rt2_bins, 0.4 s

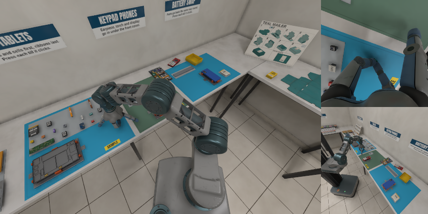R 347 469 24, 0 0 -100, -97 -25 0, 0, tips 0 -7 157, 113 0 147, 0 7 158, -113 0 147. Base. Camera 13 171 693, 59 6 -81, 11 -99 0

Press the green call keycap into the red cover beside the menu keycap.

0 130 125 141 128 128 123 255 128 128 128 124 128 130 128 128 128 129 128 129 128 128 128
